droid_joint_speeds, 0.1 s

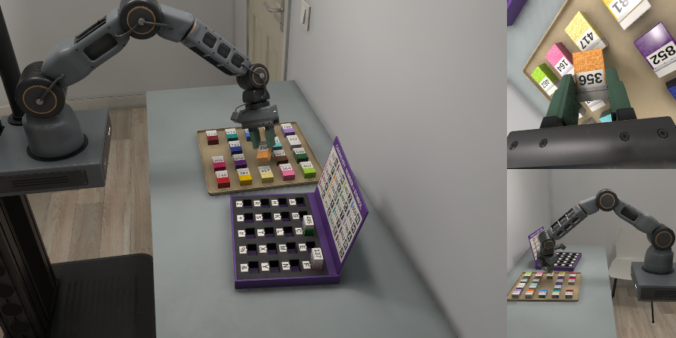R joints -3 50 80 -34 50 -31, 624 -47 84, 11 -41 -90, -81 49 -32, 33. Torso joints 525. Base. Camera 383 -1138 804, 15 79 -59, 98 -18 2

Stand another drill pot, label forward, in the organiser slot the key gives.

[0.40, -0.17, 0.19, 0.29, -0.50, 0.05, 0.69, 0.000, 0.000, 0.000, 0.00]
